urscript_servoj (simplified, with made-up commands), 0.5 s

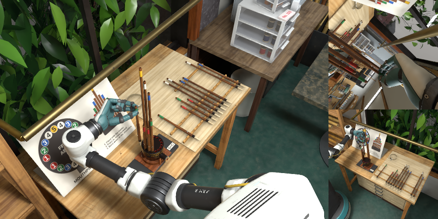R joints 48 -2 48 -93 -103 -7, 500 -369 328, -76 -65 3, 65 -76 -3, 4, tips 16 36 124, 24 55 126, 7 55 126, -10 43 56, -22 42 51. Torso joints 360. Base. Camera 71 174 1136, 32 -56 -76, -87 -50 0
servoj([0.8420, -0.0361, 0.8423, -1.6221, -1.8047, -0.1275])
rq_move(244)
set_thumb([0.016, 0.036, 0.124])
set_index([0.024, 0.055, 0.126])
set_middle([0.007, 0.055, 0.126])
set_ring([-0.010, 0.043, 0.056])
set_little([-0.022, 0.042, 0.051])
set_torso([0.360])
set_base([0.000, 0.000, 0.0000])

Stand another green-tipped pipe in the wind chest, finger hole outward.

servoj([0.7965, -0.0249, 0.9006, -1.6219, -1.7955, -0.1503])
rq_move(255)
set_thumb([0.016, 0.050, 0.120])
set_index([0.022, 0.048, 0.123])
set_middle([0.006, 0.047, 0.123])
set_ring([-0.011, 0.043, 0.056])
set_little([-0.021, 0.042, 0.051])
set_base([0.000, 0.000, -0.0001])
